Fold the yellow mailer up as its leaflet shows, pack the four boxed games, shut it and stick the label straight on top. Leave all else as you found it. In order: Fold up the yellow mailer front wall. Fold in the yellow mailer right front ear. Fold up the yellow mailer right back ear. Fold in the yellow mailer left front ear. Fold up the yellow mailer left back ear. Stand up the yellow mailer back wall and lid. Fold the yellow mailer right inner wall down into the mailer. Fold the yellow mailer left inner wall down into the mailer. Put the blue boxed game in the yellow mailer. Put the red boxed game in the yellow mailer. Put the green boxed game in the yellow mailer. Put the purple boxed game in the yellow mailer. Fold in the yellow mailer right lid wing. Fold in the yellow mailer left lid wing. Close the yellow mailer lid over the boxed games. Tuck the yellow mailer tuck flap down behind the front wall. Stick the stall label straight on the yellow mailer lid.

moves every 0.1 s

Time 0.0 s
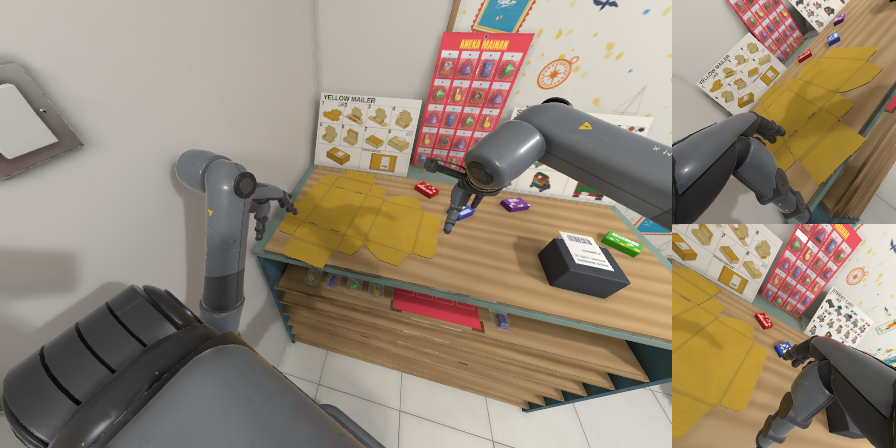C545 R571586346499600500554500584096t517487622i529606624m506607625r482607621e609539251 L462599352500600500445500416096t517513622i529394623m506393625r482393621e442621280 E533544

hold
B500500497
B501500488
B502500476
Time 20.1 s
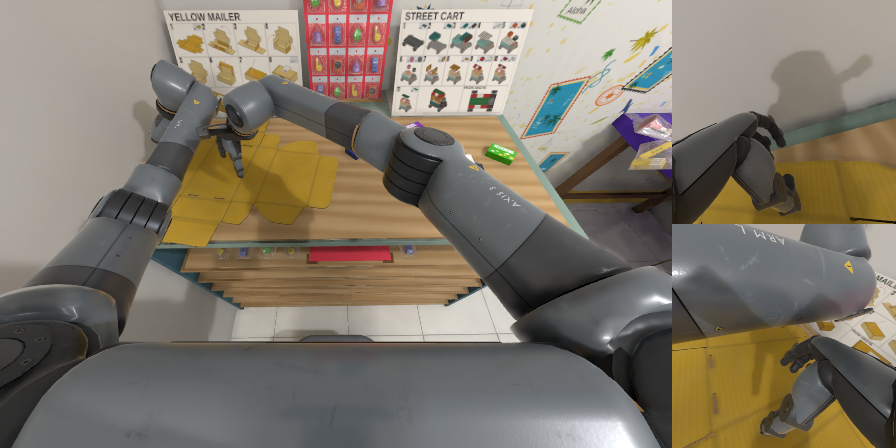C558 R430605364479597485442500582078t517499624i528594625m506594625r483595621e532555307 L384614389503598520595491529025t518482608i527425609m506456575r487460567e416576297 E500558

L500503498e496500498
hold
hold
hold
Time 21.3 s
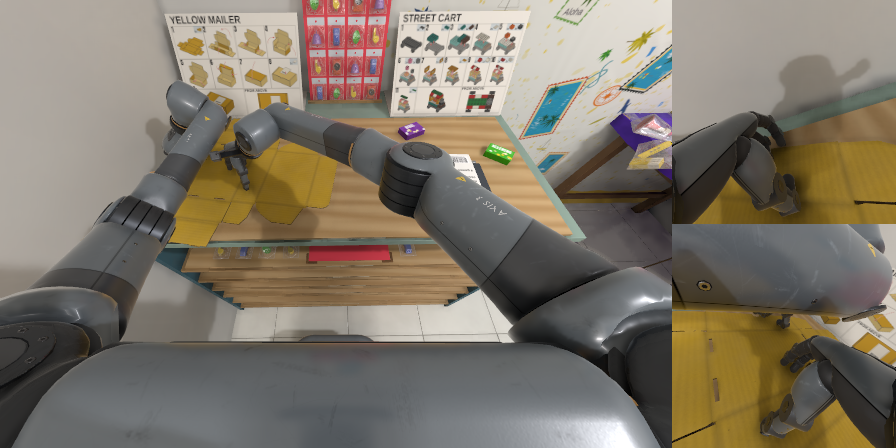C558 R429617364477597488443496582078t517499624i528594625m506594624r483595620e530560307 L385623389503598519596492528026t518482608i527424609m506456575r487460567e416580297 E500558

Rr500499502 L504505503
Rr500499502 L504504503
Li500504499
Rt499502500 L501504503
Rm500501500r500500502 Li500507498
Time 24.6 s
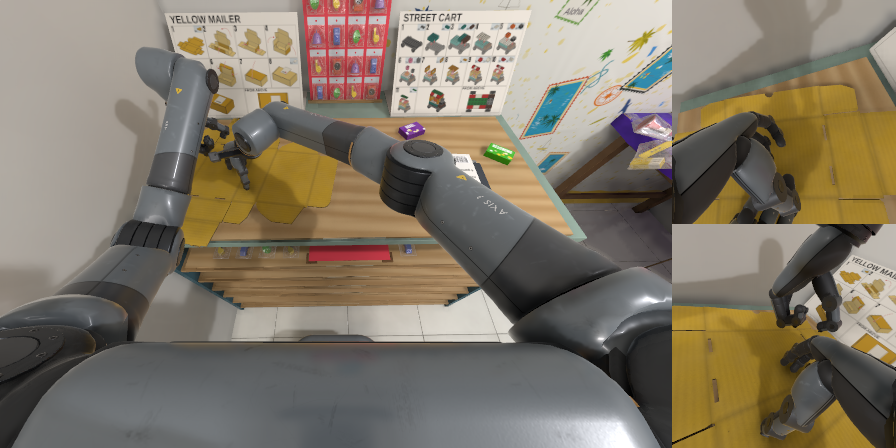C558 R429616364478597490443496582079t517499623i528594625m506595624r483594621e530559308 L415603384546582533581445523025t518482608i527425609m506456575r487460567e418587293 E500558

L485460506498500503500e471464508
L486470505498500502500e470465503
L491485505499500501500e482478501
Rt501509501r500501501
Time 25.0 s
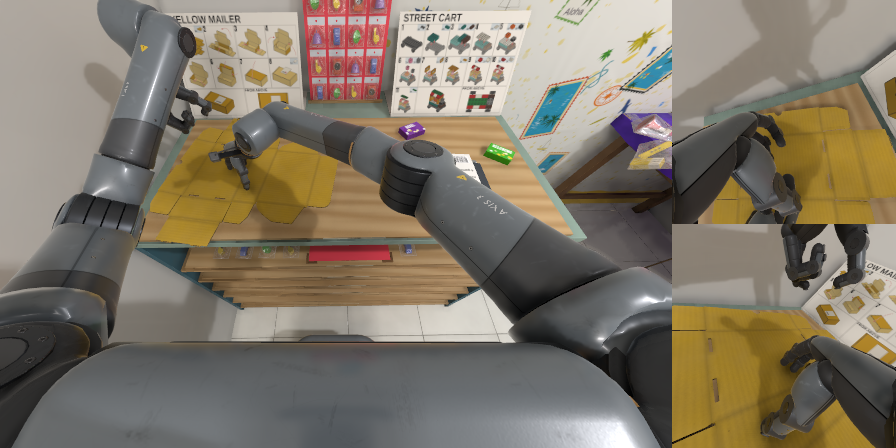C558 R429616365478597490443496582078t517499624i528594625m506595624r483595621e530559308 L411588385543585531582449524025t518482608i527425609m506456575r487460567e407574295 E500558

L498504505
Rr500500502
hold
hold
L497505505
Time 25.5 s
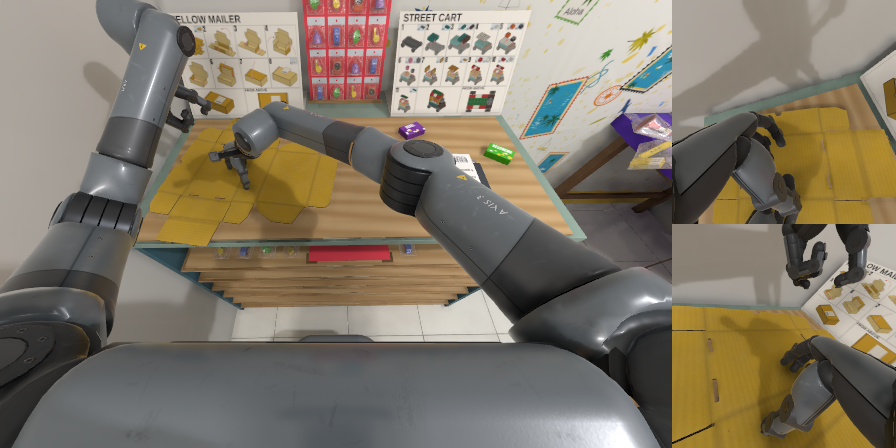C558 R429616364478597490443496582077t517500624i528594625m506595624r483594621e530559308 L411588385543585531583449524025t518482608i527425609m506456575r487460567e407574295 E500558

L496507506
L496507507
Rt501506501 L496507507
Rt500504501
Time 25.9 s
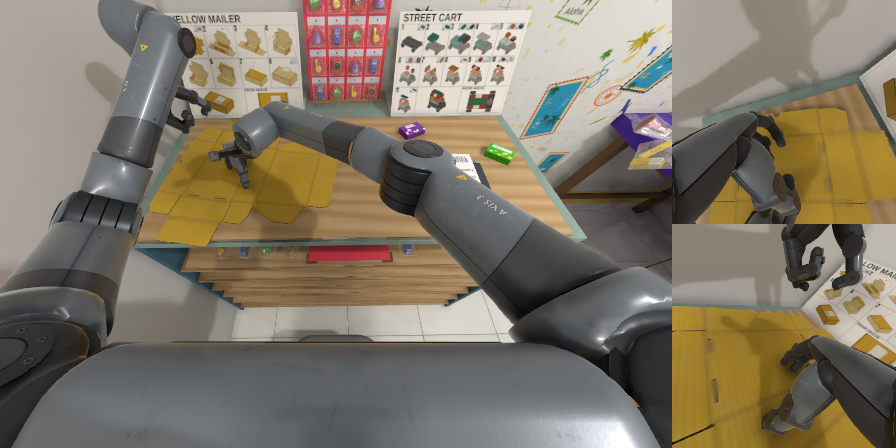C558 R429616365478597489443496582073t518504624i528594625m506595624r483594621e530559308 L410589386543585531583449524025t518482608i527425609m506456575r487460567e407573295 E500558

Rr500501501
Rt500501500
Rt499500500
Rt499499500 L493505505499500501500
Rt499498499 L479509507497500506500
L464513510496500511500
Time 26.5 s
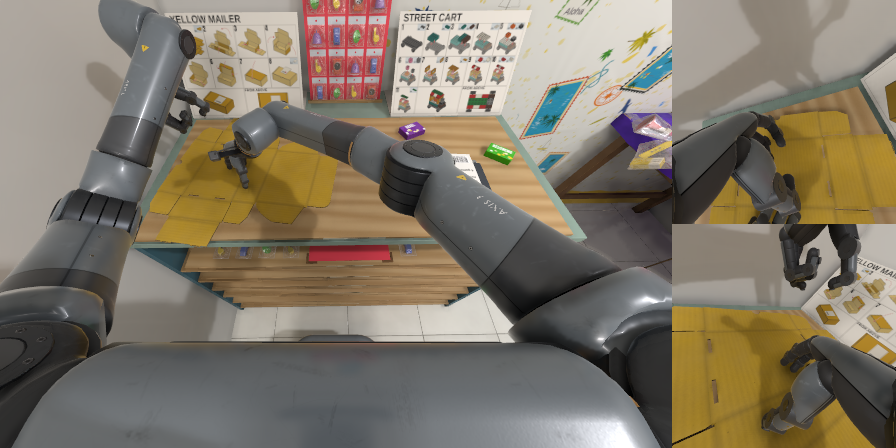C558 R429616365478597489443496582074t517504624i528594625m506595624r483594621e530559307 L407590386540587530585453525025t518482608i527425609m506456575r487460567e407572296 E500558

Rt499497499 L451515512495499515500
R501521499495499499500t499496500r500502501 L446521513495499517500
Rt499496500 L453534512496500515500
Rt499495500 L466545510497500511500
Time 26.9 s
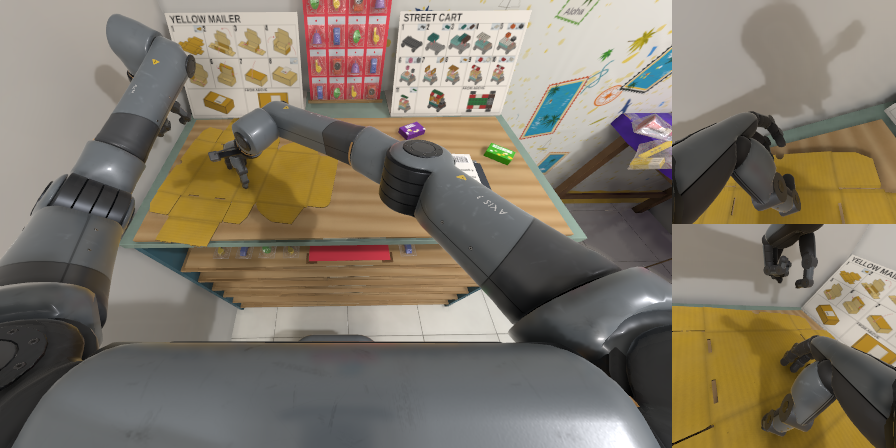C558 R429616365478597490443496582074t518503624i528594625m506595624r483593621e530559307 L386599390519595524593474527025t518482608i527425609m506456575r487460567e407567298 E500558

L483548507
Rt498494499 L494545504
Rt498493499r500503501 L499542503
L504534503e502510497
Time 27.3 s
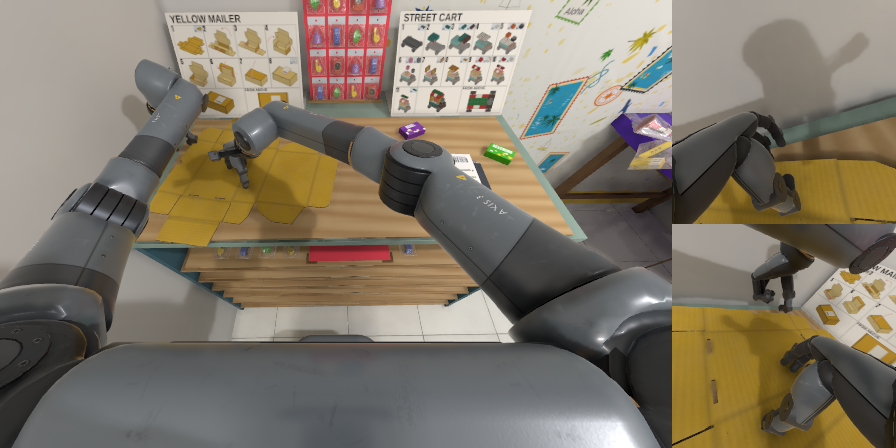C558 R429616365478597490443496582075t517503624i528594625m506595624r483593621e530559307 L382617390515596522594479528025t518482608i527425609m506456575r487460567e410572297 E500558

Rt498492498r500504501 L516519501500500499500
Rt498491498 L523504499501500495500
L518491499503500488500
L514483500504500482500
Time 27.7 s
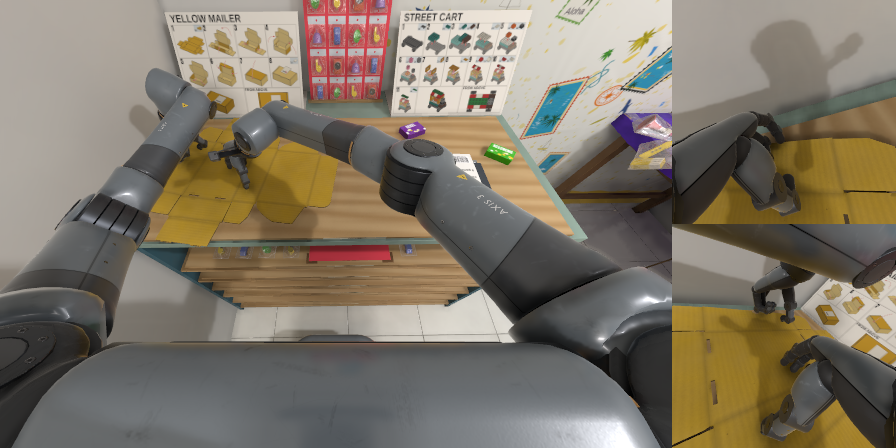C558 R429616365478597490443496582078t517499623i528594625m506595624r483593621e530559308 L388619389519595525593474528029t518482608i527418610m506456575r487460567e408575294 E500558

Rr500506501 L517480500504500482500i499510499
L524482498503501485500i499513498
R502520497r499508501 L534490498501501490500i499516498
Rt499497500 L541501498500500493500i499518498
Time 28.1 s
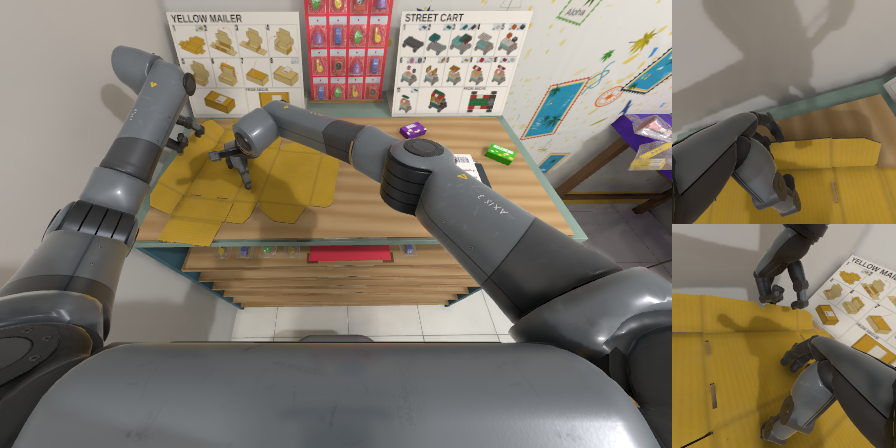C558 R430616365479597491443496582083t515495622i528594625m506595624r483595621e531559308 L397607388539587531585453524028t518482608i527420608m506456575r487460567e406576292 E500558

L541512500499500494500i499514499e507513496
R501520500t501500501 L536523501499501494500i499512498e506514495
L528529502501501492500
R501520501t501499500r500502500 L519528501502500492500i500504500
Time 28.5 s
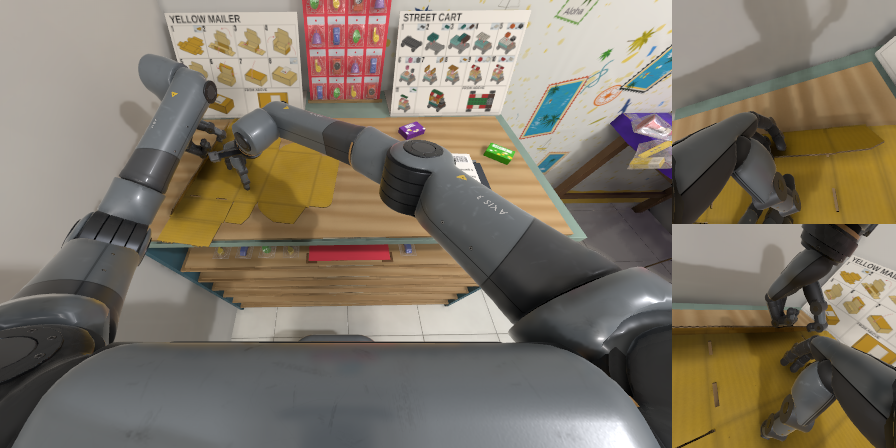C558 R429616364478597490443496582080t516497624i528594625m506595624r483596621e530559308 L412611386545584532581447524021t518482608i526433606m506456575r487460567e408582290 E500558

R501520500t501501500i500499500m500499500r500499500 L509517502501500494500i500500502
Rt501507501i500496500m500498500r500499500 L506509503499501497500i500498503
Rt501513501i500494500m500496500r500498501 L504496503i501496503
Ri500495501 L501479503499500500500i501494504
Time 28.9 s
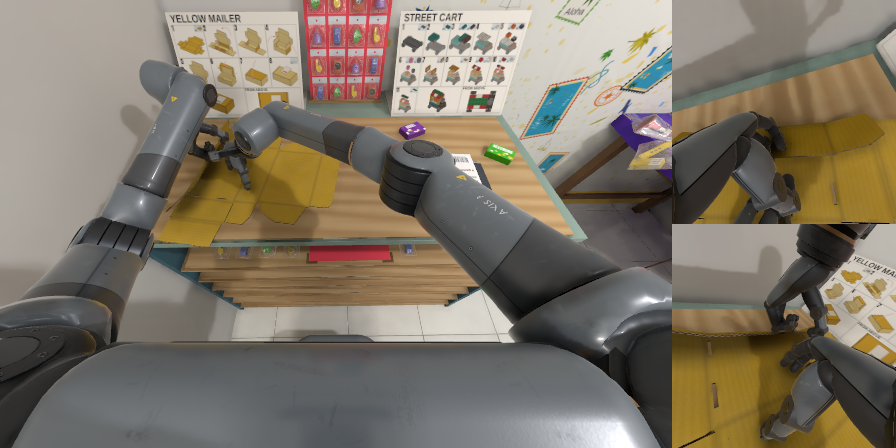C558 R430616364479597489443497582079t516496623i528590625m506594624r483596620e530559307 L413611385548582533580444524023t518482608i526430608m506456575r487460567e408583289 E500558

Rt501512501i500498500m500497500 L495464504499500502500i500496502
Rt501509501i500502500m500498500 L488456505499500503500
Rt501506501 L486461506498500503500i500498500
R500520501t501503501i500503500m500500501 L486471505i500499499
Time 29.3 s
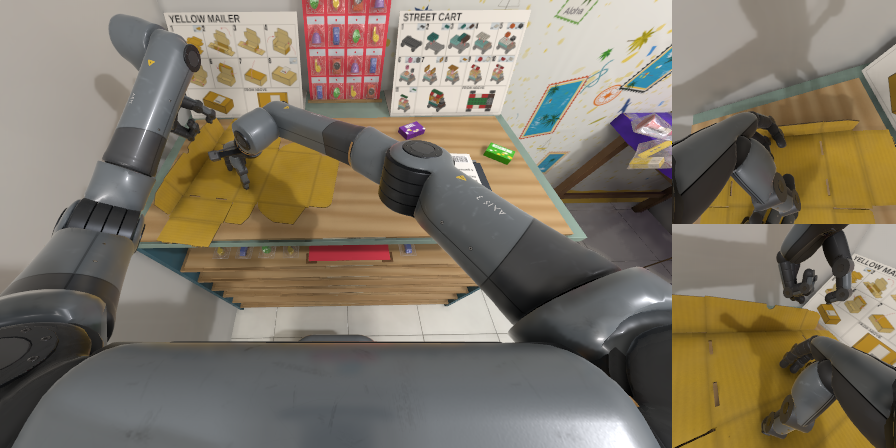C558 R429616364479597488442497582074t516501624i527590625m506593624r483597620e530559307 L410593386544584532582448524025t518482608i526426610m506456575r487460567e407575294 E500558

Ri500502500 L492487504499500501500
Rt500501500i500502500 L496499504
R501520499m500502500
L498504504
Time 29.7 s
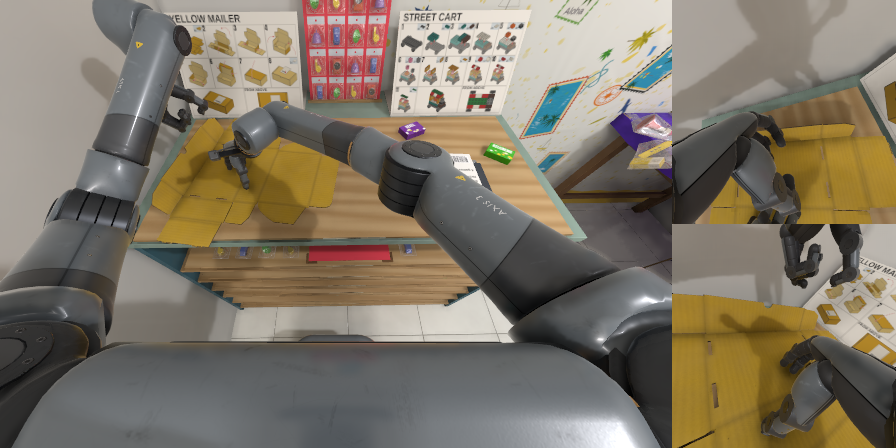C558 R429616364478597489443497582075t516500624i528592625m506592624r483596620e530559307 L408589386543585531582449524025t518482608i527425609m506456575r487460567e407572295 E500558

Rt500501500i500501500
R501520500 L499504504
hold
R501520499 Lt500501502i500498503m500500502
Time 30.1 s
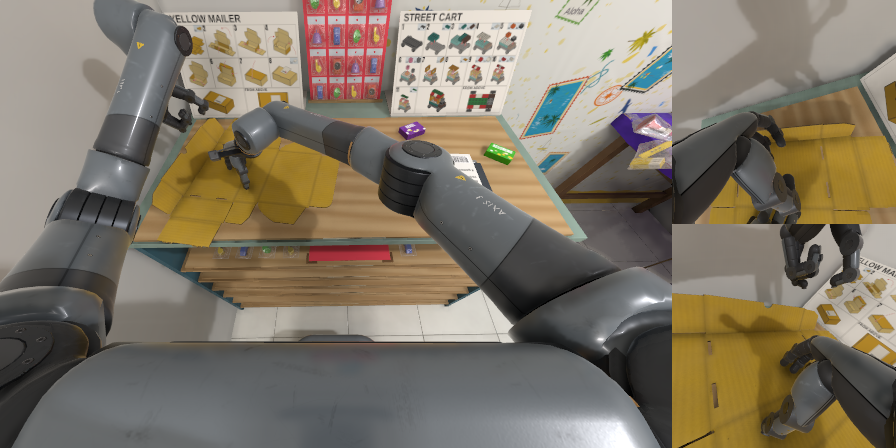C558 R429616365478597489443497582076t516500623i528593625m506592624r483596620e529559307 L408589386543585531582449524025t518482608i527425609m506456575r487460567e407572295 E500558

Lt499506509i501490511m500498515r500501507
Lt499517514i502479515m500480538r500495531
Lt500525512i502474510m500450545r498464552
Lt501523505i501483504m500442532r495436544
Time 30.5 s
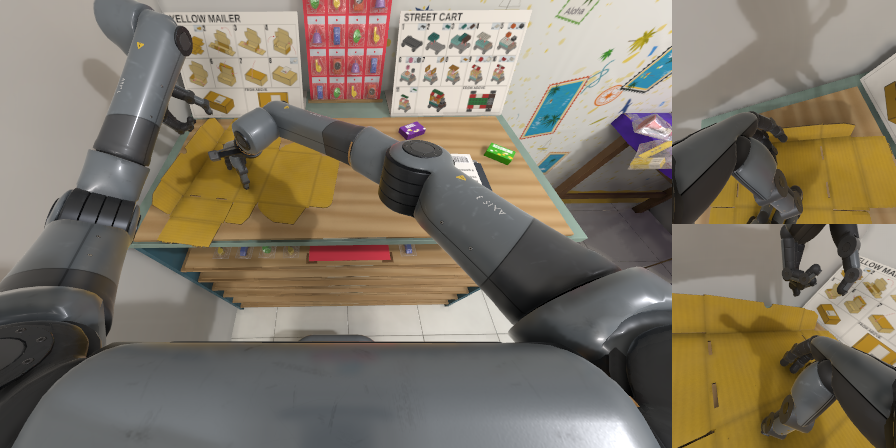C558 R429616364478597489443497582076t516500623i528593625m506593624r483596620e530559307 L408589386543585531582449524049t516493620i528408623m506448603r487460588e407572295 E500558

Lm500462512r495440521
Li500497499m500481500r497471503
Lt500503499m500491499r499488498
Lm500494500
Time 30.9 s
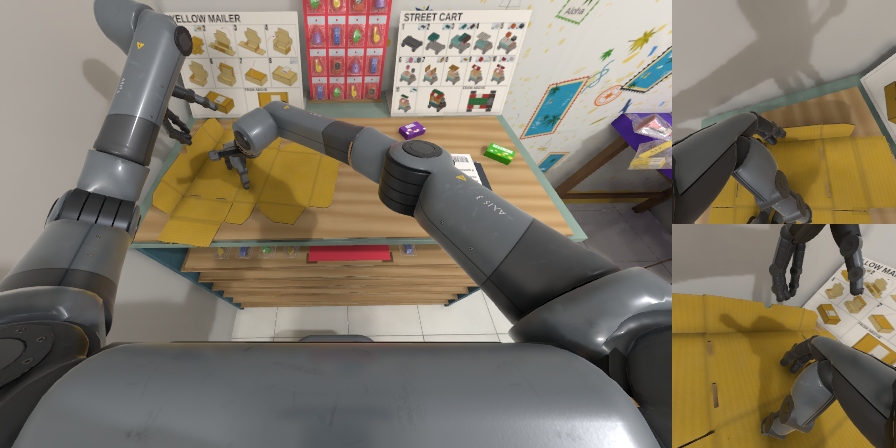C558 R429616364478597489443497582076t516500623i528593625m506593624r483596620e530559307 L408589386543585531582449524096t517512622i529397625m506396624r482398622e407572295 E500558

hold
Lr500498500
Rt500501500
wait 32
R501514499t500500501 L489506507498510504500t500489502i500501500m500503500r500503500
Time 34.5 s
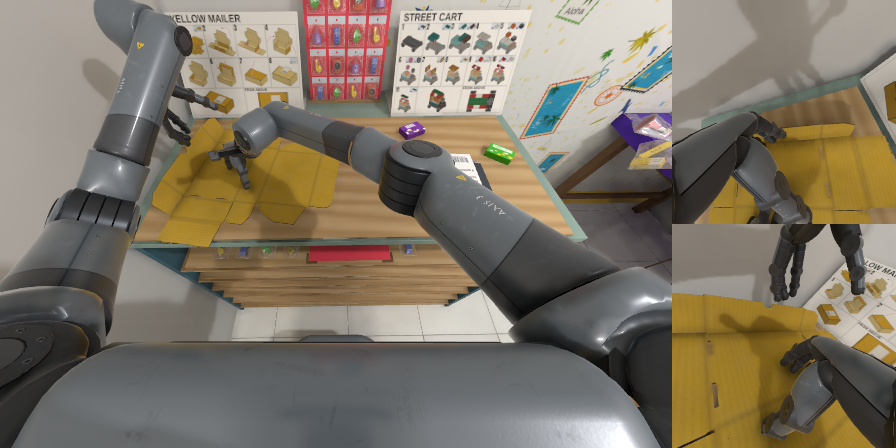C558 R429616364479597489443497582076t517500623i528593625m506593624r483596620e530559307 L408589386543585530583450523096t517512621i529398625m506393625r482393621e407572295 E500558

R501506499i500501500m500502501r500499501 L480508511496521509500t500483502i499507500m500509500r501509500
R501491500t500497500i500503500m500503500r500500501 L472509511495527512500t499481502i499510500m500512500r501511500
R502473500t500496500i500504500m500504501r500501501 L468508508494530514500t500486501m500512500r501511500e489481500
R511456499498500500500m500503500 L468504504493528514500t500487500i499508499m500512500r501511500
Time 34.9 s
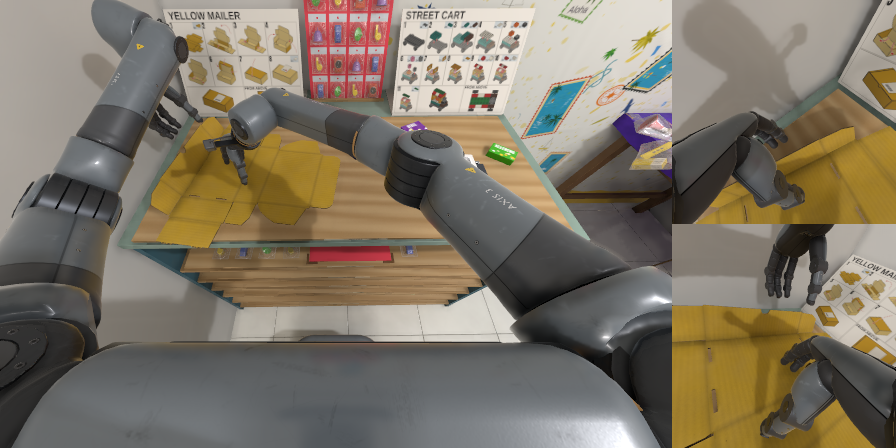C558 R431609363479597486442500582083t516497624i528596625m506597625r483597621e533556307 L396593388534594506594467489068t517492624i528409625m506407625r483406621e405565294 E500558

R524453497500501499500t500501500i500498500m500498500r500498500 L473502500494523512500t500489500i499510500m500512500r501511500
R542466497501502497500t501507501r500497500 L488514499496513507500t500488500i499510500m500512500r501511500
R557482498501502496500t501500500i500499500m500499500r500498500 L500526500t500490500i499511500m500512500r501511500
R564491499502501495500t500504500i500498500m500498500r500499500 L503521501t500493500i499511500m500512500r501512500
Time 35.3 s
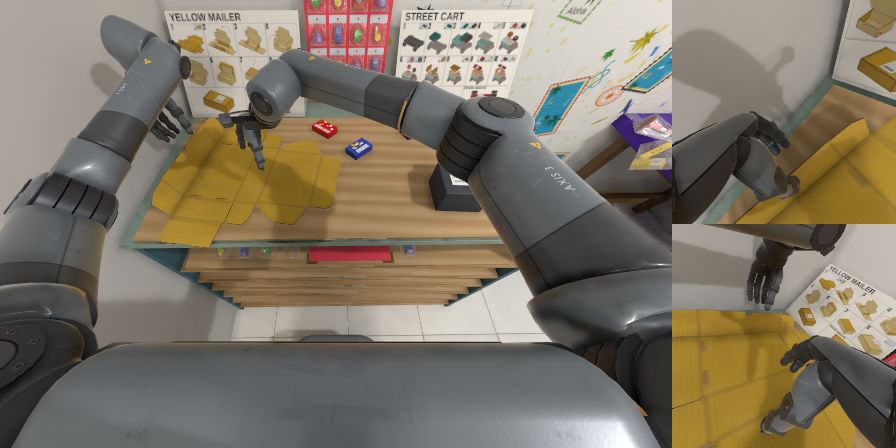C558 R447596363482598489444499583077t517501624i528594625m506595625r483595621e551548313 L391599388526596496593474475044t517480624i527420625m506420625r484418621e404564294 E500558

R565493499502501494500t500515501i499492501m500495500 L502508500t500499500i499511500m500511500r501512500
R565493497502502494500t500499500i500501500m500499500 Lt500498500i499506500m500505500r500505500
R566493496502502495500t500506500i500496500m500498500 Lt500498499i500503499m500501499r500504500
R565493497502502495500t500491498i500504499m500503500 Lt501489497i500506498m500502499
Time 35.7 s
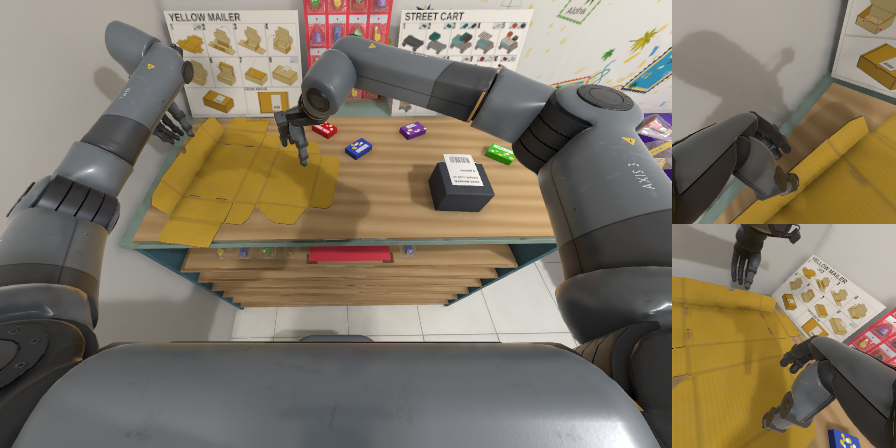C558 R479592362490599494447499585068t517506625i528590625m506592625r483595621e576543310 L391600388526596496593474476030t517476623i526430625m506429624r485429621e404565294 E500558

R565494498502502494500m500502500 Lt500499500i500502500m500501500
R564494498502502494500 Lt500495499i500504500m500503500
R562494498502501495500 Lt500491498i500505499m500504499
R555494498502501496500 Lt500503500i500498500m500500501
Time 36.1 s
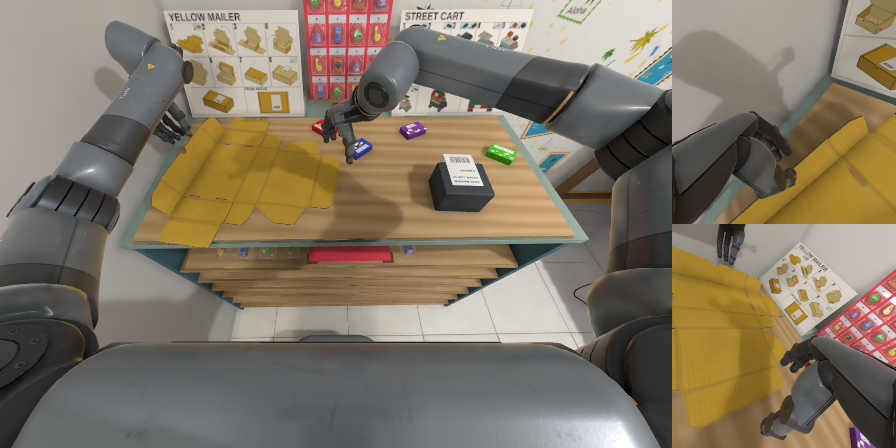C558 R506590362497600499449500586078t517499623i528594625m506594625r483595621e596539301 L391600388526596496593474476017t517467622i525436624m506433624r485430621e404565294 E500558

R544495498502501496500 Lt499506502m500499501
R524498499 Lm500498501
R507500500 Lt500504501
hold
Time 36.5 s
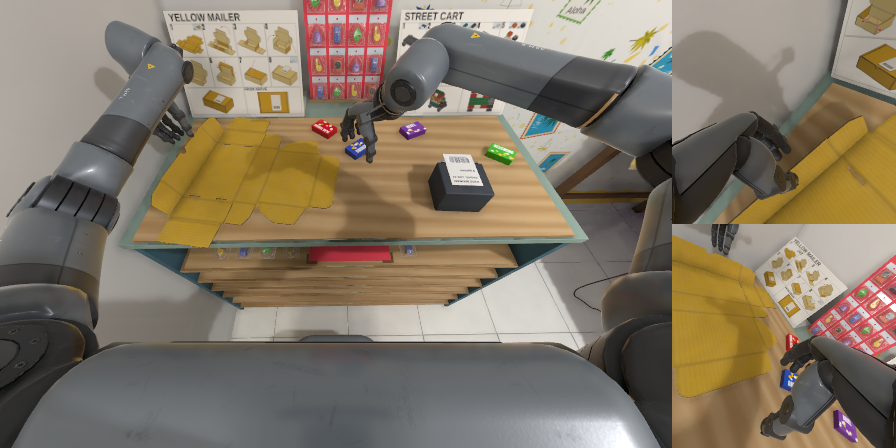C558 R515589361500600500450500586078t517499623i528594625m506594625r483595621e604537295 L391600388526596496593474476028t517475624i526431624m506431625r485430621e403565294 E500558

hold
hold
R501500500
hold
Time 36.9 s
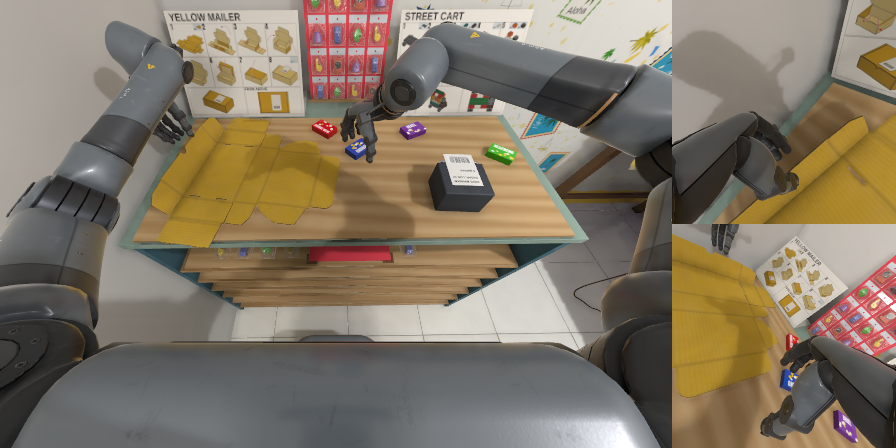C558 R515589361500600500450500586078t517499623i528594625m506594625r483595621e604537295 L391600388526596496593474476029t517476624i526431624m506431625r485430621e403566294 E500558

hold
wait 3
L501498499
L501497498
L501497497
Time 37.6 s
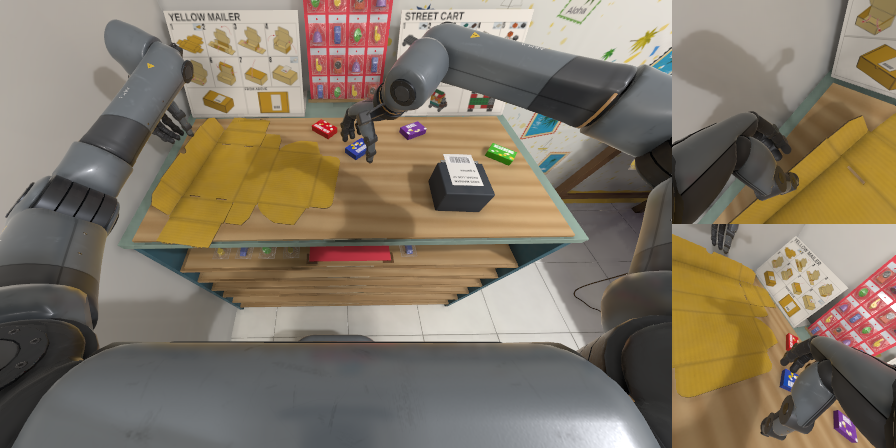C558 R515589361500600500450500586078t517499623i528594625m506594625r483595621e604537295 L391600387526596496593474476029t517476624i526431624m506431625r485430621e403566293 E500558

L501497497
hold
hold
hold
L500501500
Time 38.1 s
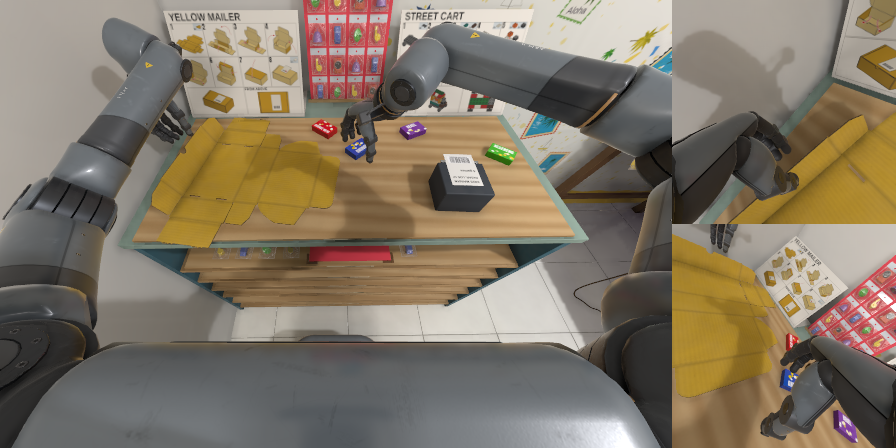C558 R515589361500600500450500586078t517499623i528594625m506594625r483595621e604537295 L391599387526596496593474476029t517476624i526431624m506431625r485430621e403566293 E500558

hold
Re500499500 Le499497499
R500501500e500497501 Le499494498
Re500495501 Le500493498
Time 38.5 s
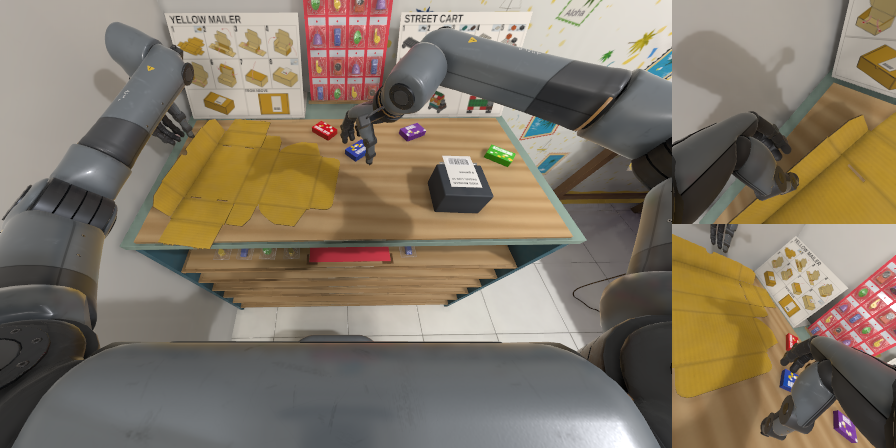C558 R515591362500600500450500586078t517499623i528594625m506594625r483595621e604539295 L392601387526596496593474476029t517476624i526431624m506431625r485430621e402567293 E500558

Re500493501 Le501493498
Re500492501 L500501500e501492498
Re500490501 Le501491498
Re500489501 Le501490498
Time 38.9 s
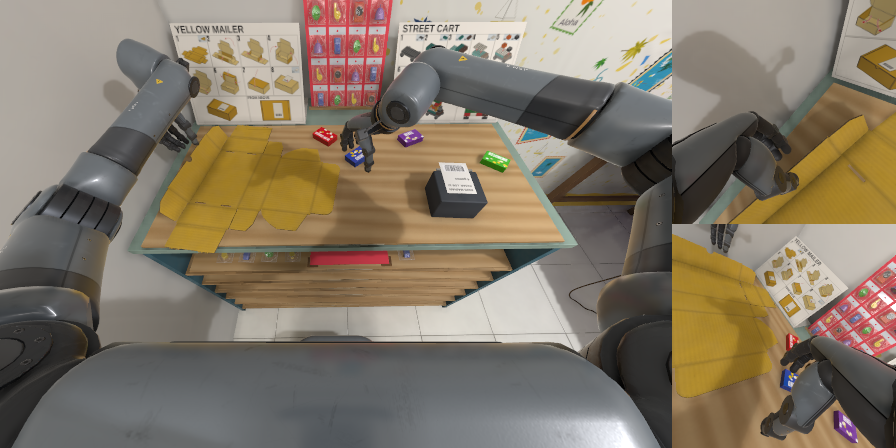C558 R515597362500600500450500586078t517499623i528594625m506594625r483595621e604541295 L391608387526596496593474476029t517476624i526431624m506431625r485430621e403569292 E500558

R501501499e499489501 L501501500e502489498
Re499489501 Le502488498
Re499489501 Le502487498
Re498489501 Le502487498
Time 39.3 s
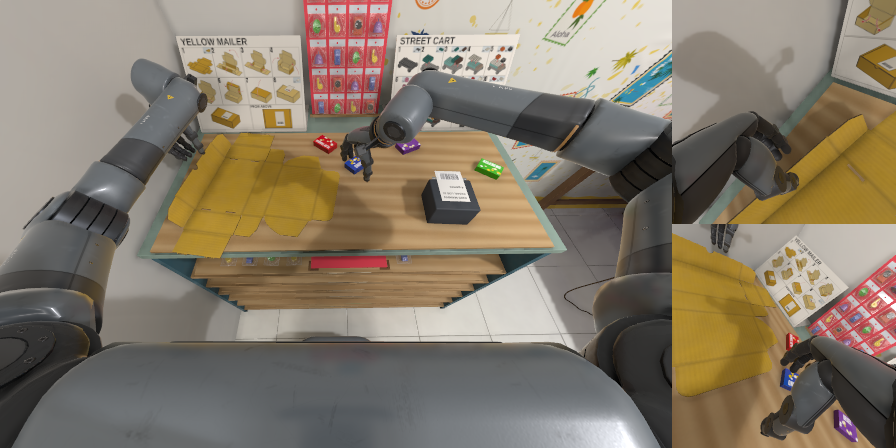C558 R515606361500600500450500586078t517499623i528594625m506594625r483595621e603545295 L392617387526596496593474476029t517476624i526431624m506431625r485430621e404573291 E500558

Re498488501 Le503487498
Re498488501 Le503486499
Re498488501 L500500500e504486499
Re498488501 Le504486499
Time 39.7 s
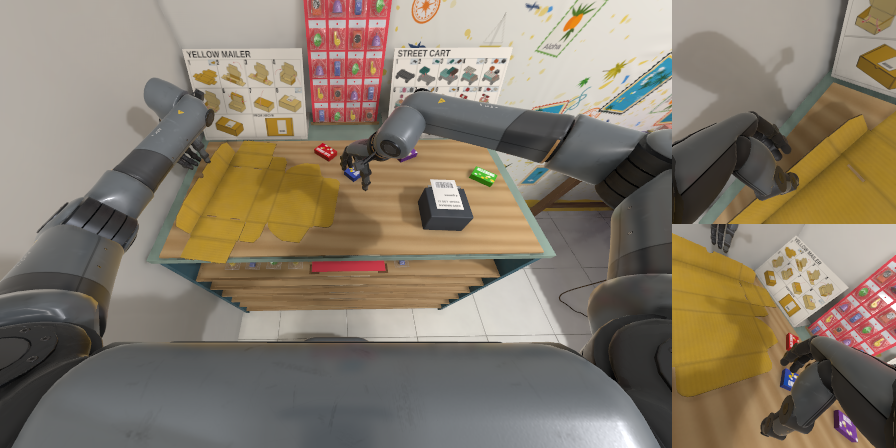C558 R515615361500600500450500586078t517499623i528594625m506594625r483595621e602549296 L392626387526596496593474476029t517476624i526431624m506431625r485430621e405576291 E500558

R500500499e497488501 Le504485500
Re497488501 Le504485500
Re497489501 Le505485500
Re497490501 L500499500e505485501
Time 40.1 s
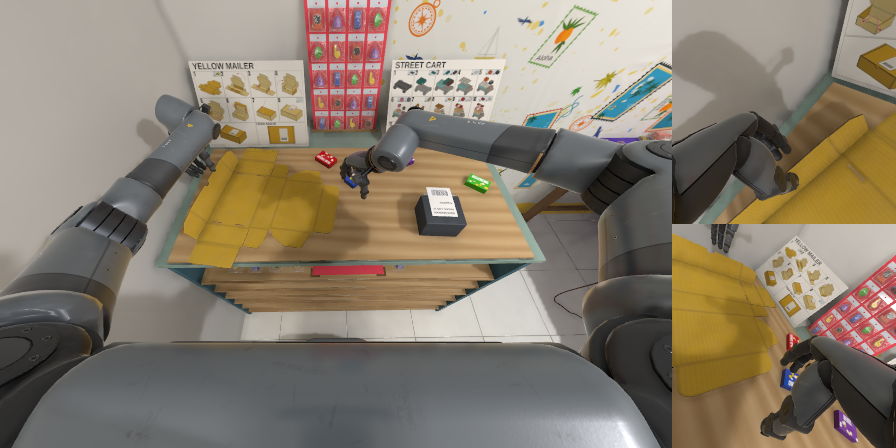C558 R515625361500600500450500586078t517499623i528594625m506594625r483595621e601553296 L392635387526596496593474476029t517476624i526431624m506431625r485430621e407578291 E500558

Re497491501 Le505487501
R501499500e498492501 Le504490501
Re498494500 Le503492501
hold
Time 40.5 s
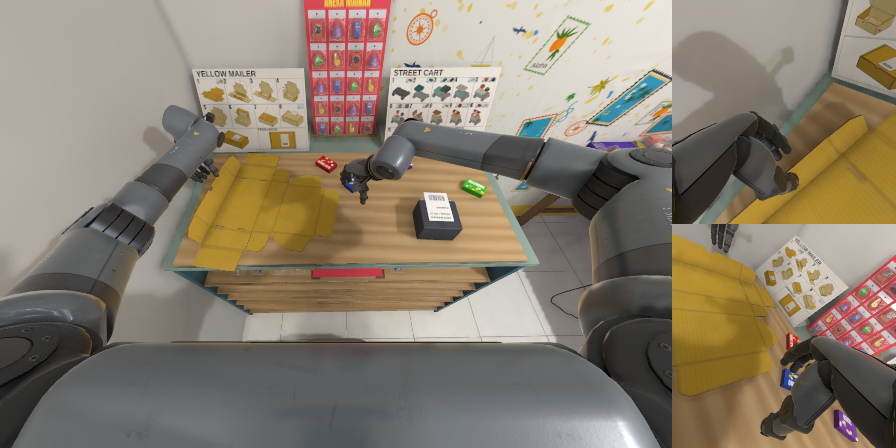C558 R515630361500600500450500586078t517499623i528594625m506594625r483595621e600555297 L392640387526596496593474476029t517476624i526431624m506431625r485430621e409579291 E500558

R500499500e499497501 L500499500e502495501
hold
hold
L500500500
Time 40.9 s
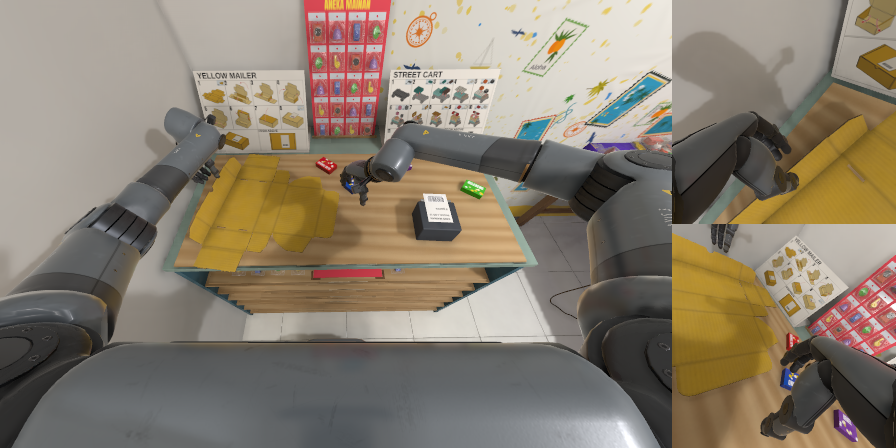C558 R515631361500600500450500587078t517499623i528594625m506594625r483595621e600556297 L392642387526596496593474476029t517476624i526431624m506431625r485430621e410579291 E500558

hold
hold
L503510499t500497500i500501500m500502500r500503500
L506521498t500494500i500504500m500505500r501506500
L507527498m500505500
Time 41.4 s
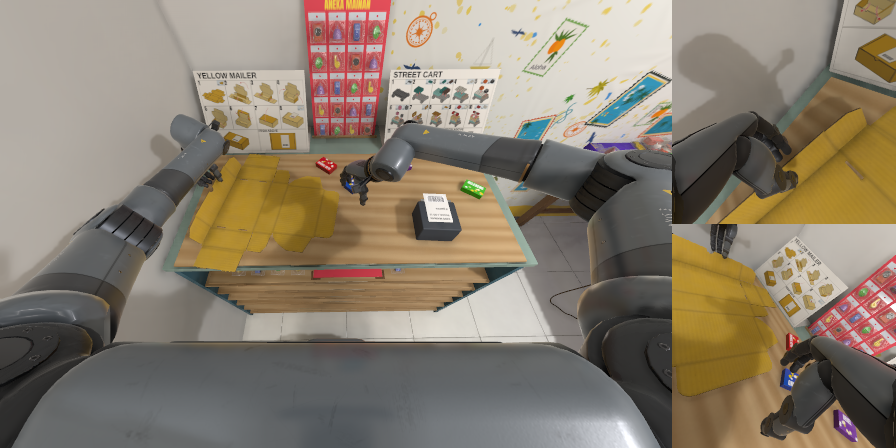C558 R515631361500600500450500587078t517499623i528594625m506594625r483595621e600556297 L393648386526596496593474476022t517472624i525433624m506434625r486434621e411580292 E500558

L506525498t500496500i500504500m500504500r500504500
L503515499t500497499i500501500m500501499
Lt501491498i500504499m500503499
L500499500t500499500i500501500m500501500
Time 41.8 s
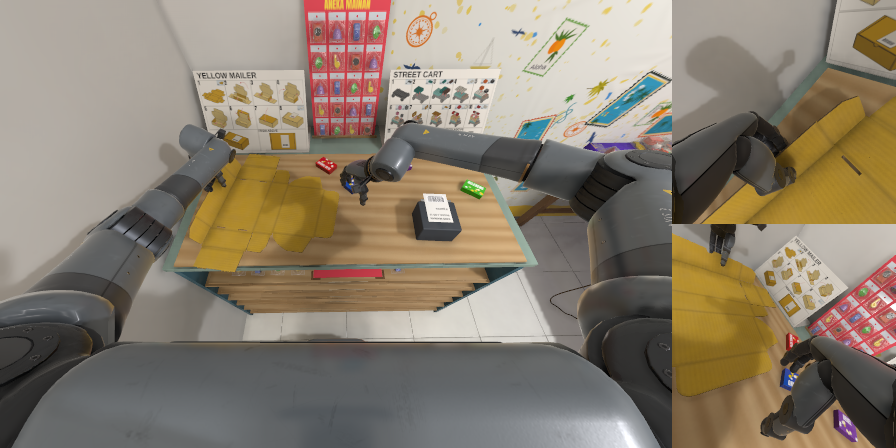C558 R515631361500600500450500587078t517499623i528594625m506594625r483595621e600555297 L394653386526596496593474476012t518466623i525437624m506437624r486436621e414582292 E500558

Lt500494498i500503499m500502499r500505500
Lt499502501i500500501m500501501r500503500
L500500499500501500500t499499501i500503501m500504501r501506499
Lm500504501r501506499
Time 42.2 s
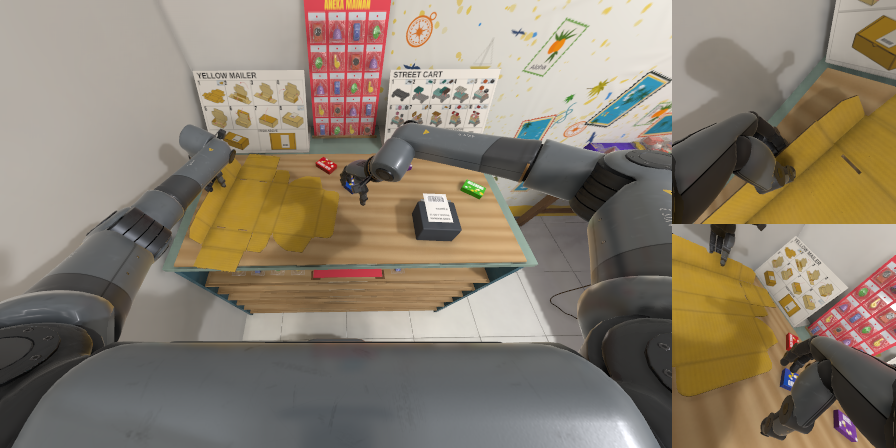C558 R515631361500600500450500587078t517499623i528594625m506594625r483595621e600555297 L394653386526596496593474475010t517466623i525439625m506440625r486441621e414582292 E500558

Lt500497501i499505500m500506500
Lt500495500i499506500m500506500r500505500
Lt500495500i499506500m500506500r500504500
Lt500494500i499506500m500505500
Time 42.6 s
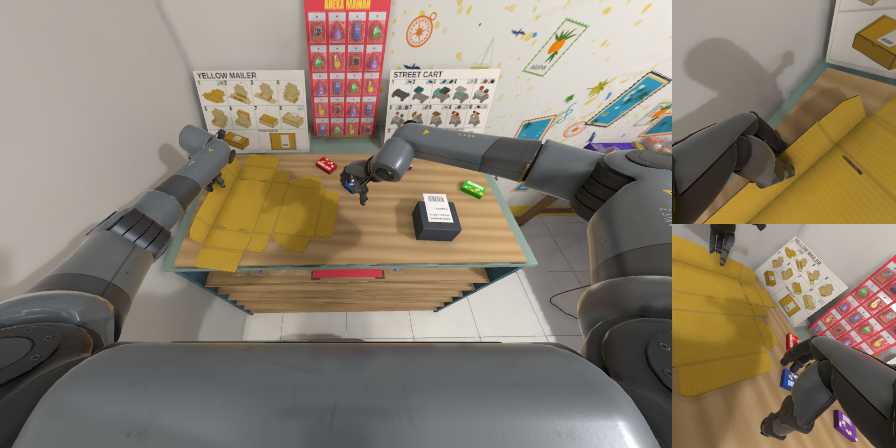C558 R515631361500600500450500587078t517499623i528594625m506594625r483595621e600555297 L394653386526596496593474475001t517462624i524444626m506446626r487447621e414582292 E500558

Lt501488496i499507497m500503498r500504500
Lt503475488i499513493m500506495
Lt506465480i498519489m500509493r500505498
Lr500506497
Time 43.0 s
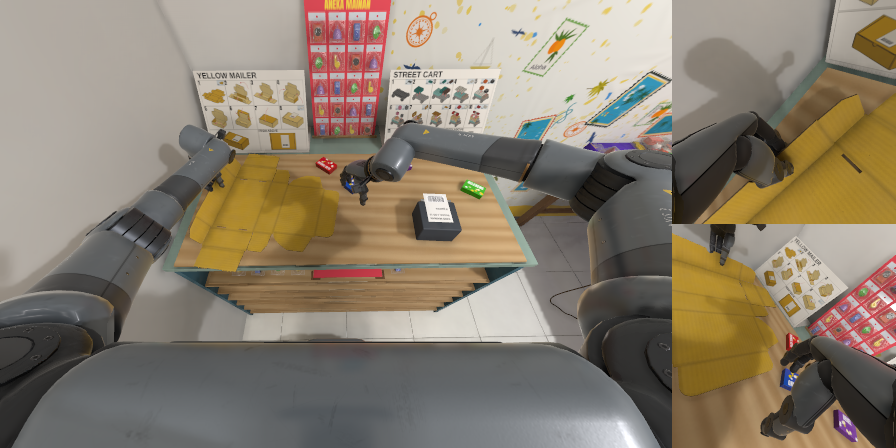C558 R515631361500600500450500587078t517499623i528594625m506594625r483595621e600555297 L394653386526596496593474475000t517459623i524445624m506447624r487449621e414582292 E500558

Lt505468483i498520491m500511495
hold
hold
hold
L501499487500493504500
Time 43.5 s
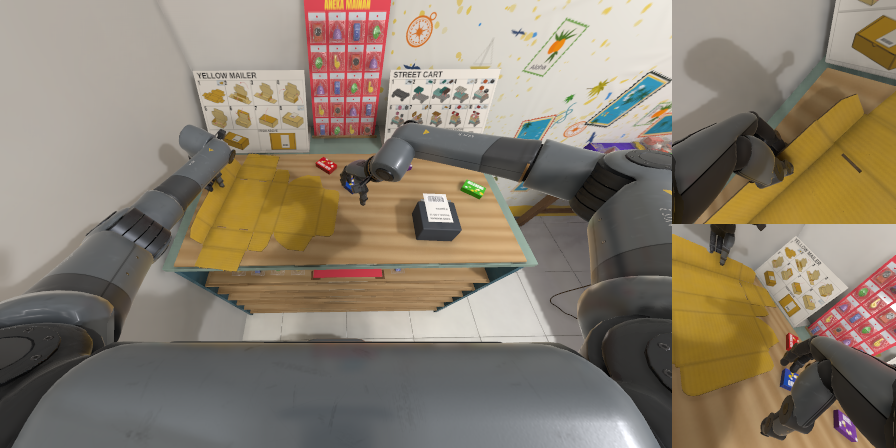C558 R515631361500600500450500587078t517499623i528594625m506594625r483595621e600555297 L395653386526596496593474475000t516459623i524445625m506447624r487449621e414582292 E500558

L502498473501487508500
L501498466501484510500
L500498466500483511500
L500499467499482510500e492508485
